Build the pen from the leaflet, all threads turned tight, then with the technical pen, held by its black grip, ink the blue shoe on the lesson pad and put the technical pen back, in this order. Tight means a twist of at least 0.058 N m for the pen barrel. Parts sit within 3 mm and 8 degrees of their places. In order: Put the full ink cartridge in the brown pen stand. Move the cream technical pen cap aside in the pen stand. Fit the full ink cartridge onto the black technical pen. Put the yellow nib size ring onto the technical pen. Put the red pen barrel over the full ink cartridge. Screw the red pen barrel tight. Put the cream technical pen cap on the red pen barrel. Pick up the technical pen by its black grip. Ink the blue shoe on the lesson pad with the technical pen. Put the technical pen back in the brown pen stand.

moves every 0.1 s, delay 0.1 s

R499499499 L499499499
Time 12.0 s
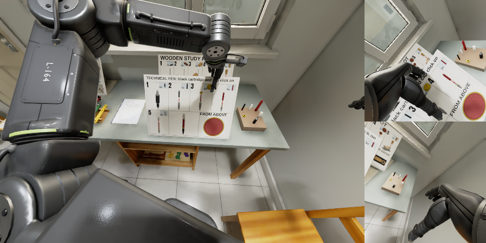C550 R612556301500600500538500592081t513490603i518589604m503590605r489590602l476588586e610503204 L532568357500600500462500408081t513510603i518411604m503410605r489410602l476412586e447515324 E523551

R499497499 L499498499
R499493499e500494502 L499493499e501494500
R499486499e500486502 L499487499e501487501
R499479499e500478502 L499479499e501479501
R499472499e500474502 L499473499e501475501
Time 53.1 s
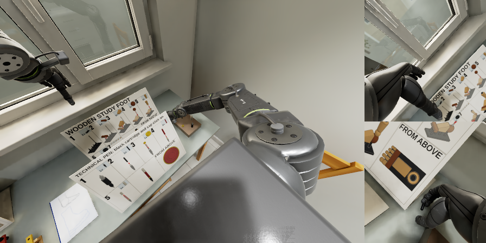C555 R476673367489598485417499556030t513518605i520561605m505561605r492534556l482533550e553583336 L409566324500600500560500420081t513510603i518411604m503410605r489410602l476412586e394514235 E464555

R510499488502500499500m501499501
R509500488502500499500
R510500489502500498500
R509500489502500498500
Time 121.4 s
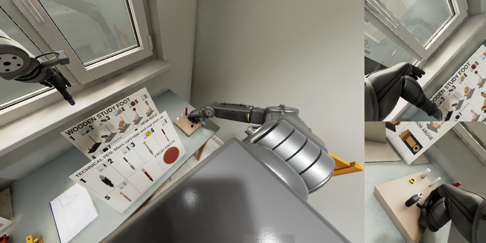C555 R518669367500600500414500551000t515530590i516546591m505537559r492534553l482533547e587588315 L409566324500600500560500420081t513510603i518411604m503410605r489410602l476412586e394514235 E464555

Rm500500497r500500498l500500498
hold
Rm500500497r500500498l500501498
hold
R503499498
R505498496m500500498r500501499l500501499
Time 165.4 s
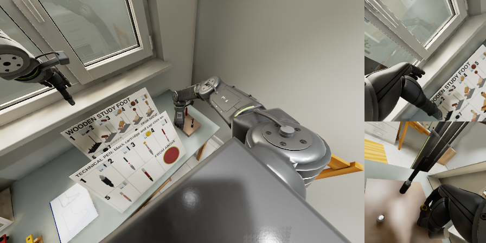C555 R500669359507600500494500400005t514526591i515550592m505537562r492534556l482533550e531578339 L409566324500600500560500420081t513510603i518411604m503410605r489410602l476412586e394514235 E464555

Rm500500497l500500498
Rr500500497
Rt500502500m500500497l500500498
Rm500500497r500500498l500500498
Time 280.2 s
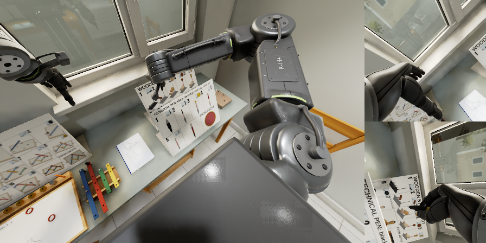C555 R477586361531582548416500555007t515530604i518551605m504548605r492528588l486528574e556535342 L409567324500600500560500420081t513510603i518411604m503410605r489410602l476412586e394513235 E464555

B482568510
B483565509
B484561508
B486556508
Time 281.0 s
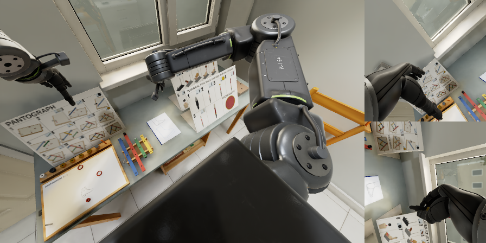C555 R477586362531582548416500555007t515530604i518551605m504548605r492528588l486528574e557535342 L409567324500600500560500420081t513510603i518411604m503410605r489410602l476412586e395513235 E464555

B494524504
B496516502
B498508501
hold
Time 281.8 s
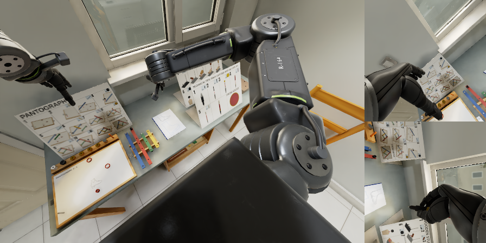C555 R476586361531582548416500555007t515530604i518551605m504548605r492528588l486528574e556535341 L409567324500600500560500420081t513510603i518411604m503410605r489410602l476412586e394513234 E464555

hold
hold
hold
R501509499e498501501
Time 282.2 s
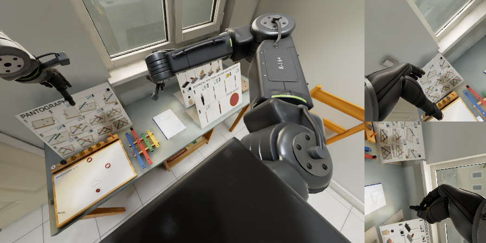C555 R477586361531582548416500555007t515530604i518551605m504548605r492528588l486528574e556535342 L409567324500600500560500420081t513510603i518411604m503410605r489410602l476412586e394513235 E464555

R501520499e497505502
R501536500e493511503
R501548501
R502557501
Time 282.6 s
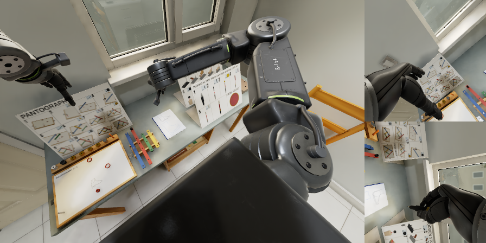C555 R477596362531582548417500555007t515530604i518551605m504547605r492528588l486528574e554539343 L409567324500600500560500420081t513510603i518411604m503410605r489410602l476412586e394513235 E464555

R502561501
R503562501e489529504
R502563500e487530503 Le500501502
R502561500e487528502
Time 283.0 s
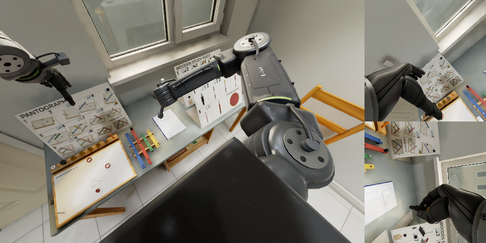C555 R477618363531582548417500555007t515530604i518551605m504547605r492528588l486528574e551549344 L409567324500600500560500420081t513510603i518411604m503410605r489410602l476412586e394513235 E464555

R502557500500500501500e485531500
R502546500e490526499
R502534500e492519499
R501519499
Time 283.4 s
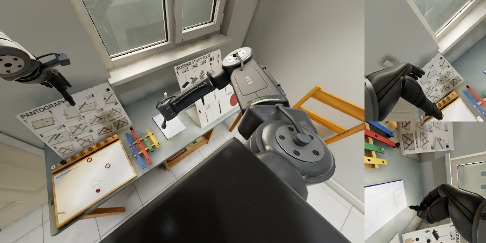C555 R478635363531582547417500555007t515530604i518551605m504547605r492528588l486528574e547558344 L409567324500600500560500420081t513510603i518411604m503410605r489410602l476412586e394514235 E464555

hold
hold
hold
hold
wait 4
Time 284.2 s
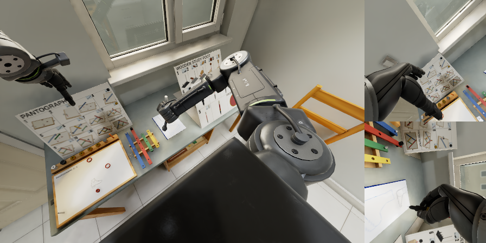C555 R478637363531583547417499555007t515530604i518551605m504547605r492528588l486528574e546559344 L409567324500600500560500420081t513510603i518411604m503410605r489410602l476412586e394514235 E464555

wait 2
R506507500500500499500
R512515500
R520526501500500498500
R525532501499500498500
R528536501499500498500
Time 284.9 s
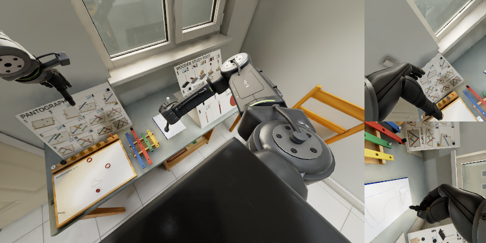C555 R482643364532582547417501555007t515530604i518551605m504547605r492528588l486528574e549563343 L409567324500600500560500420081t513510603i518411604m503410605r489410602l476412586e394514235 E464555

R528537501499500498500
R525534500e511519494
R521530500500500498500e509519494
R514523500e504516495
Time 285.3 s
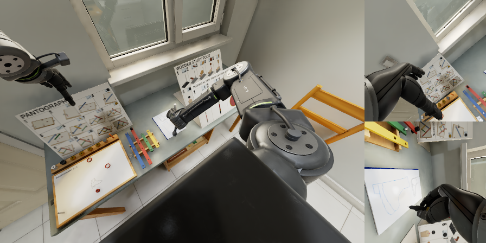C555 R491656364534582546417503555007t515530604i518551605m504547605r492528588l486528574e553569341 L409567324500600500560500420081t513510603i518411604m503410605r489410602l476412586e394514235 E464555

R507518499e499511497
hold
R500504498
R500500499
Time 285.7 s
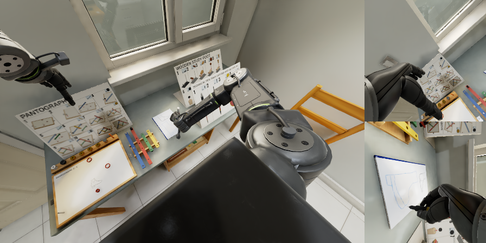C555 R494662365535582546417504555007t515530604i518551605m504547605r492528588l486528574e553572340 L409567324500600500560500420081t513510603i518411604m503410605r489410602l476412586e394513235 E464555

hold
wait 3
R500501499
R499502500
R499503499
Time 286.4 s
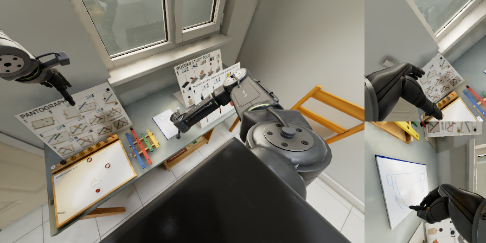C555 R494662365535581546417504555007t515530604i518551605m504547605r492528588l486528574e552572340 L409567324500600500560500420081t513510603i518411604m503410605r489410602l476412586e394513235 E464555

R499502499
R500502499
hold
R501501499
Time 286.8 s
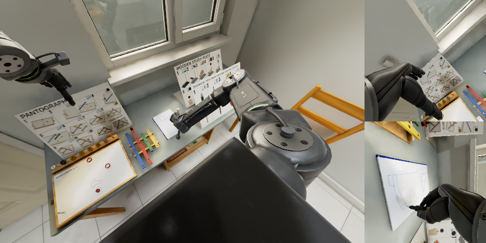C555 R494663365535581547417504555007t515530604i518551605m504547605r492528588l486528574e552573340 L409567324500600500560500420081t513510603i518411604m503410605r489410602l476412586e394513235 E464555

hold
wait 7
R499501497
R498501495
R496501493
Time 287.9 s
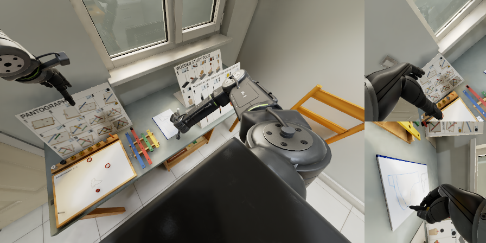C555 R494663365535581547417504555007t515530604i518551605m504547604r492528588l486528574e552573340 L409567324500600500560500420081t513510603i518411604m503410605r489410602l476412586e394514235 E464555

R495500491
R494500490
R494501489
R494501489
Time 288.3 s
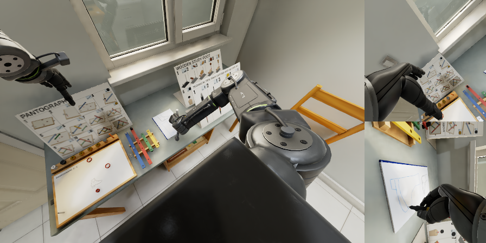C555 R492663362535581547417504555007t515530604i518551605m504547604r492528588l486528574e550574340 L409567324500600500560500420081t513510603i518411604m503410605r489410602l476412586e394513235 E464555

R494501489
R494500489
R494500489
R493500490
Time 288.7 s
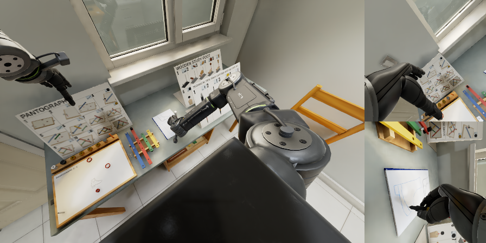C555 R490663359535581547417504555007t515530604i518551605m504547605r492528588l486528574e548575340 L409567324500600500560500420081t513510603i518411604m503410605r489410602l476412586e394514235 E464555

R493501490
R493501490
R493501490e490502500
R493500489
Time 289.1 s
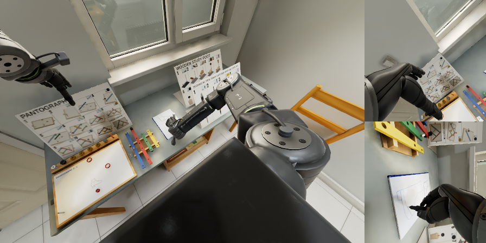C555 R488663356535581547417504555007t515530604i518551605m504547604r492528588l486528574e546576340 L409567324500600500560500420081t513510603i518411604m503410605r489410602l476412586e394513235 E464555

R493500490
R492500491
R492501491
R491501491
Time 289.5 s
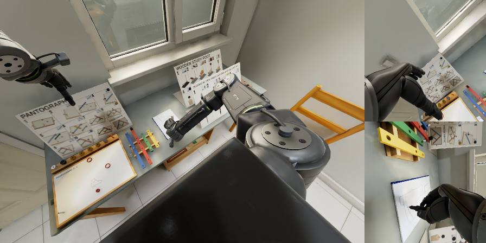C555 R485663353535581547417504555007t515530604i518551605m504547604r492528588l486528574e544577340 L409567324500600500560500420081t513510603i518411604m503410605r489410602l476412586e394514235 E464555

R492501492
R491500493
R491500493
R491500493
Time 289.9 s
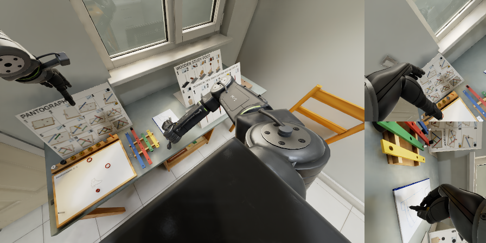C555 R482663351535581547417504555007t515530604i518551605m504547604r492528588l486528574e541578339 L409567324500600500560500420081t513510603i518411604m503410605r489410602l476412586e394514235 E464555

R492500494
R494500495
R496500496
R499501496
